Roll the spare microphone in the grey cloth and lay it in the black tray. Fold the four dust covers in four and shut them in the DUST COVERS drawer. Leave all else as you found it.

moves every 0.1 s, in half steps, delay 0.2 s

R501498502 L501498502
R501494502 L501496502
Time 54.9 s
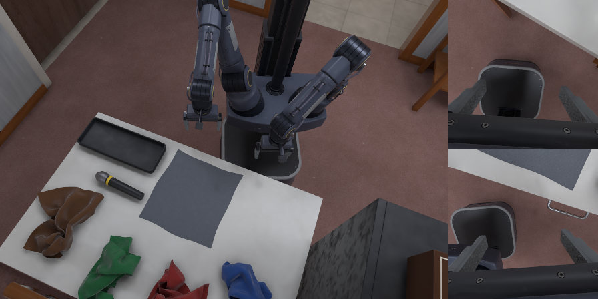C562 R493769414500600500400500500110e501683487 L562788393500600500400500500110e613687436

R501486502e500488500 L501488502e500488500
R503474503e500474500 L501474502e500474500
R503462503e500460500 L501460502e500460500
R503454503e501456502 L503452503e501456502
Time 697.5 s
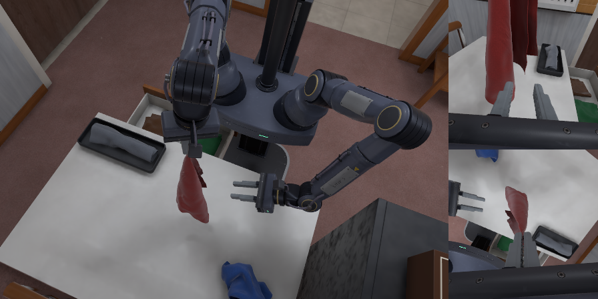C562 R488666335490599498403490480002e500626412 L518736338407531519520500598030e610652347

hold
hold
R499498503
hold
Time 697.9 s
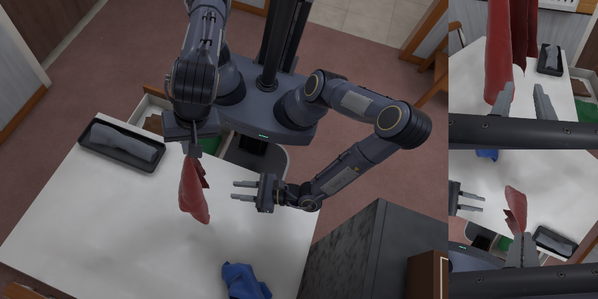C562 R488666335490599498403490480002e500626412 L518736338407531519520500598030e610652347

hold
hold
hold
hold
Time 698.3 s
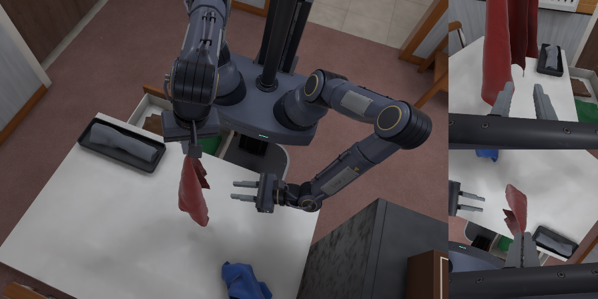C562 R488666335490599498402490480002e500626412 L518736338407531519520499598030e610652347

hold
hold
hold
hold
hold
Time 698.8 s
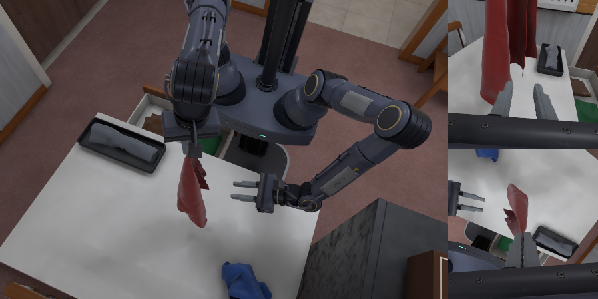C562 R488666335490599498402490480002e500626412 L518736338407531519520499598030e610652347

hold
hold
hold
hold
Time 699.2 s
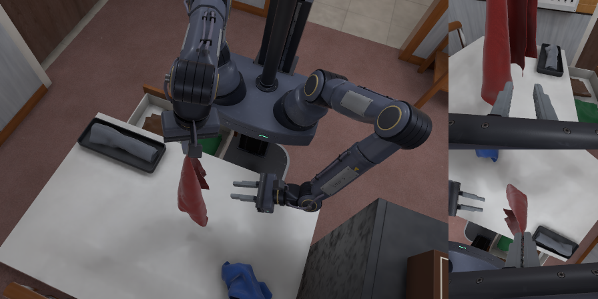C562 R488666335490599498402490480002e500626412 L518736338407531519520499598030e610652347

hold
hold
hold
hold
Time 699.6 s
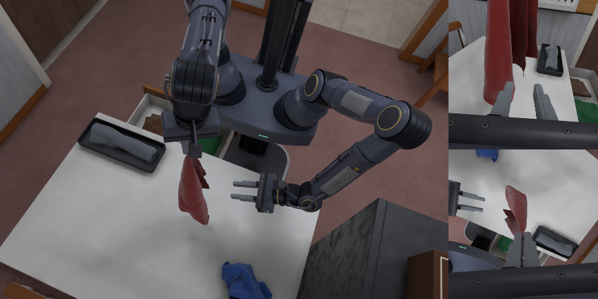C562 R488666335490599498402490480002e500626412 L518736338407531519520499598030e610652347

hold
hold
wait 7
L480506508499502503500
L461514515500504504496
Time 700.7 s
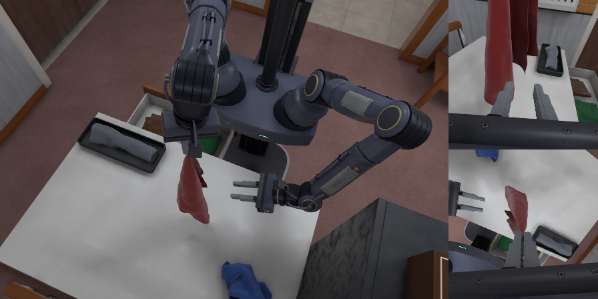C562 R488666335490599498402490480002e500626412 L518736338407531519520499598030e610652347

L452518519500504506500
L453516516500504506494
L456514515500502506500
L458512514502502506500
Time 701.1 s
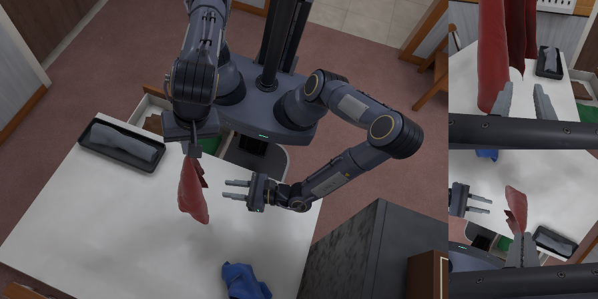C562 R488666335490599498402490480002e500626412 L510739340406527522523500597025e606658341

L462510513
L462510513
L463508515
L466508511500500500497
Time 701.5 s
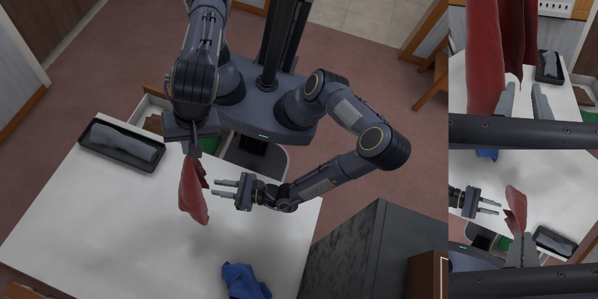C562 R488666335490599498403490480002e500626412 L502742343406524523524500597024e601663338

L467506509
L471506507
L481502507
hold
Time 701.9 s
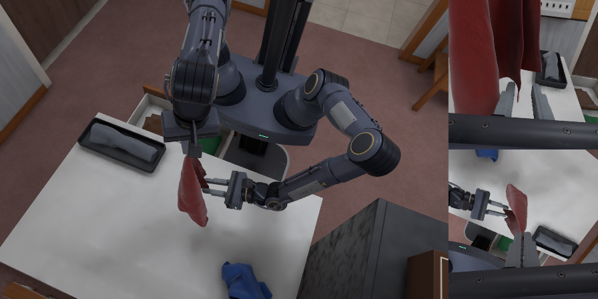C562 R488666335490599498402490480002e500626412 L495743344406524523524500597024e596666336

hold
hold
hold
hold
hold
